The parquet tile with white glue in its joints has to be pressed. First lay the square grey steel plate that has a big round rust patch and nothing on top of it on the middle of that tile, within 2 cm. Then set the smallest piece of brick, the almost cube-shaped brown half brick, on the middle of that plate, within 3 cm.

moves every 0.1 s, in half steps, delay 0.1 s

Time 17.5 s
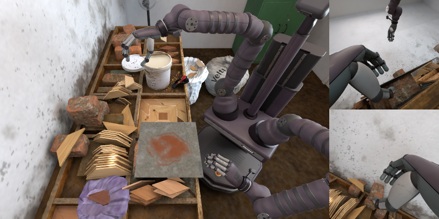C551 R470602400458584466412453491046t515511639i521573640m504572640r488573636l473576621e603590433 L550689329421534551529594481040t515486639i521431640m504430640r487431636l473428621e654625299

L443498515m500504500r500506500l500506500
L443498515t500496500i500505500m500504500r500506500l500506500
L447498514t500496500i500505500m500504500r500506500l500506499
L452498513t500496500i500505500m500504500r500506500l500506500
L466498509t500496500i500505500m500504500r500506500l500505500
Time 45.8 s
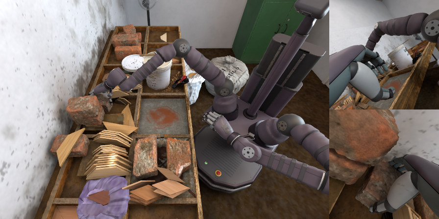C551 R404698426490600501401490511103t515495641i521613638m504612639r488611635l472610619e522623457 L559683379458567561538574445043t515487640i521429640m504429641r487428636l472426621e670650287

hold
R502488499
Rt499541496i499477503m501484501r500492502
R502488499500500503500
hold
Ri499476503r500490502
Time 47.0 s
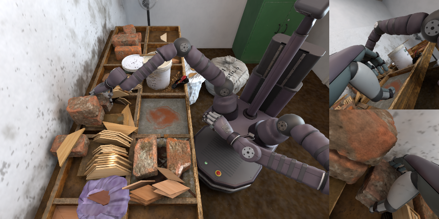C551 R406696426490599501401490511103t515495641i521613638m504612640r487611636l472610619e524620457 L559683379459567561538574445043t515487640i521429640m504429641r487428636l472426621e670650287

R614436501
R627450492
R640466485
R646480480
R650488476
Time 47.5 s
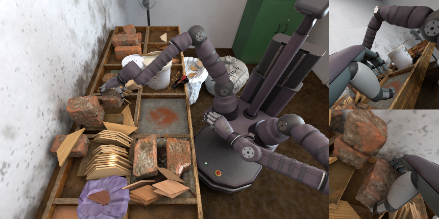C551 R429686425489599501401489511103t515495641i521613638m504612640r487611636l472610619e546602458 L559683379459567561538574445043t515487640i521429640m504429641r487428636l472426621e670650287

R652492475
R654494474
R654494474
R654496474e621466482
R652496472e623472481
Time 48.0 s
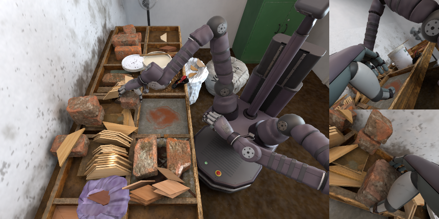C551 R458686420489599501401489511103t515495641i521612638m504612640r487611636l472610619e569593456 L559683379459567561538574445043t515487640i521429640m504429641r487428636l472426621e670650287

R652496475e627480480
R645496476e626486481
R614494482498500501500e617492454
R576498490e599494413
R545504495500500497500e577498369
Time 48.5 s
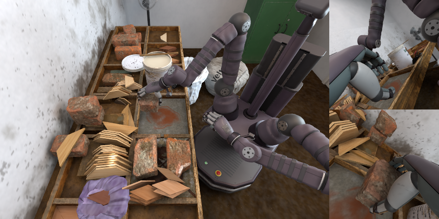C551 R482686416489599501401489511103t515494641i521612638m504612640r487611636l472610619e588590453 L559683379459567561538574445043t515487640i521429640m504429641r487428636l472426621e670650287

R529508497e564504346
R525510496e552516338
R522510495501500502500e544524354
R520510497e533526391
R520510497e524522424
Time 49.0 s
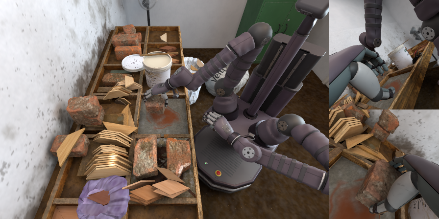C551 R489688415490600501401490511103t515495641i521612638m504612640r487611636l472610619e602591426 L559683379458567561538574445043t515487640i521429640m504429641r487428636l472426621e670650287

R524518498e520524435
R532534498e514530422
R536548500e509534416
R537558498e500534418
R532558498e490528434
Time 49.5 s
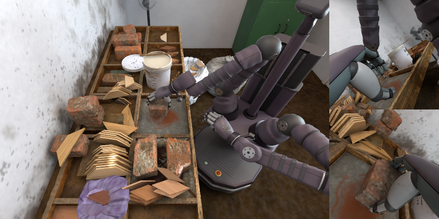C551 R495695414490599501401490511103t515495641i521612638m504612640r487611636l472610619e606597406 L559683379458567561538574445043t515487640i521429640m504429641r487428636l472426621e670650287

R523550500e484522451
R513540500t501540497i500476504m500484501r501490502e478514466
R507532502e477510478
R504526502e476506483
Re484504490
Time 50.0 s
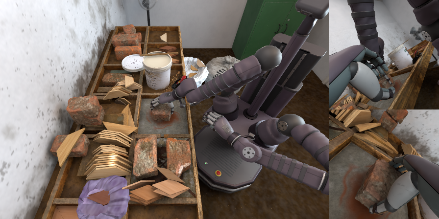C551 R498705413489599501401489511103t515494641i521612638m504611640r487610636l472610619e603600399 L559683379458567561538574445043t515487640i521429640m504429641r487428636l472426621e670650287

R501504502
hold
hold
hold
hold
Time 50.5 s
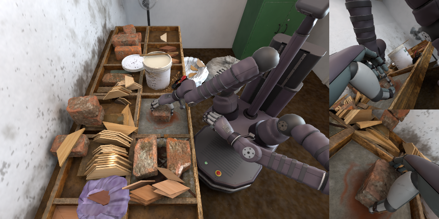C551 R498707414490599501401490511103t516494641i521612638m504612640r487611636l472610619e600600398 L559683379458567561538574445043t515487640i521429640m504429641r487428636l472426621e670650287

hold
hold
Rt498539496i500474503
Re498506488
hold
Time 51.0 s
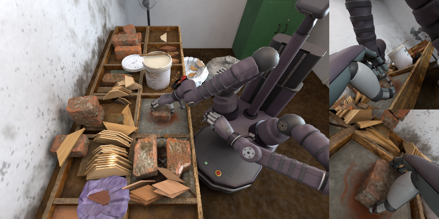C551 R498707413490599501401490511103t516494641i521612638m504611640r488611637l472610619e600600398 L559683379458567561538574445043t515487640i521429640m504429641r487428636l472426621e670650287

R501500502500500500500t498533499i500481503m500487501r500492501e498510481
R502500499t499512501i500493502m500495501r500497500e502510483
R500496500t500499500i500501500m500501500r500501500l500501499e506510488
Rt500497500i500503498m500503498r500503499l500503498e509506492
R501494502t501495500i500504497m500504497r500504497l499506497
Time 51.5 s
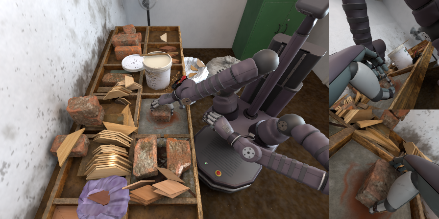C551 R498707413491600501401491511107t515492641i521615638m504614640r487613636l472610618e599601395 L559683379458567561538574445043t515487640i521429640m504429641r487428636l472426621e670650287

R498494501t501479494i500513490m500511491r500509492l499512492
R495494504t500479492i500511492m500509493r500509494l499509494
R494474502t498482492i500504498m500502498r500504497l500504497
R497450503t499491495i500496504
R498418501500500503500i500494505
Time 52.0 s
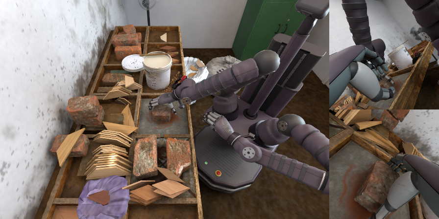C551 R497705414490600501401490511114t514468633i521625630m504622633r487622629l471621611e600602395 L559683379458567561538574445043t515487640i521429640m504429641r487428636l472426621e670650287

R503396503501500504500t501498499l500501500e574530477
R510384502501500514500e592540477
R518380503503500523500e607550480
R527384504503500536500e621558490
R532392508505500542500
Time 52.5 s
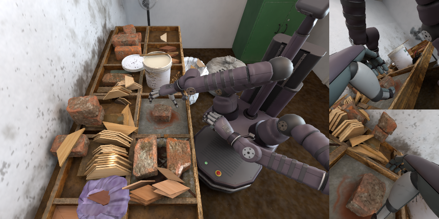C551 R499683414480598502403480511114t515465631i521620634m504621634r487621629l471620612e619609391 L559683379458567561538574445043t515487640i521429640m504429641r487428636l472426621e670650287

R531408506505500542500
R526426507504500537500
R519452505503500526500
R511474504
hold
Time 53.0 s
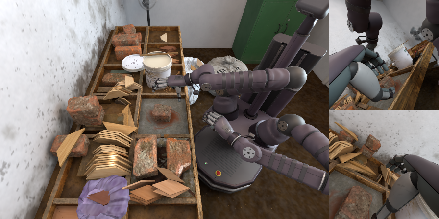C551 R502670415458591505410458510114t515465631i521620634m504621634r487621629l471620612e636619391 L559683379458567561538574445043t515487640i521429640m504429641r487428636l472426621e670650287

hold
R500498503
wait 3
R500500503
R498502504
hold
R498502504
